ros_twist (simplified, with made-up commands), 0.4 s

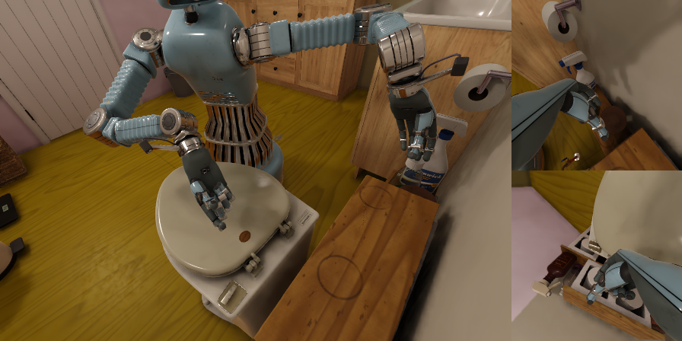R 675 212 161, 67 69 27, 19 20 -96, 16, tips 17 61 127, 16 117 128, 6 70 81, -9 63 71, -21 61 63. L 422 628 185, 64 1 -77, 64 -56 52, 64, tips 16 -49 128, 25 -130 128, 7 -129 128, -11 -130 122, -28 -133 106. Camera 927 392 550, -70 -24 -68, -26 96 -7

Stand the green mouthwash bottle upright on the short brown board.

right_twist: {linear: {x: 0.000, y: -0.001, z: 0.000}, angular: {x: 0.00, y: 0.00, z: 0.00}}
right_gripper: {position: 0.015}
right_thumb: {thumb_x: 0.000, thumb_y: 0.000, thumb_z: 0.000}
right_index: {index_x: 0.000, index_y: 0.000, index_z: 0.000}
right_middle: {middle_x: 0.000, middle_y: 0.000, middle_z: 0.000}
right_ring: {ring_x: 0.000, ring_y: 0.000, ring_z: 0.000}
right_little: {little_x: 0.000, little_y: 0.000, little_z: 0.000}
left_twist: {linear: {x: -0.116, y: 0.004, z: 0.031}, angular: {x: 0.61, y: 0.37, z: 0.03}}
left_gripper: {position: 0.064}
left_thumb: {thumb_x: 0.000, thumb_y: 0.000, thumb_z: 0.000}
left_index: {index_x: 0.000, index_y: 0.000, index_z: 0.000}
left_middle: {middle_x: 0.000, middle_y: 0.000, middle_z: 0.000}
left_ring: {ring_x: 0.000, ring_y: 0.000, ring_z: 0.000}
left_little: {little_x: 0.000, little_y: 0.000, little_z: 0.000}
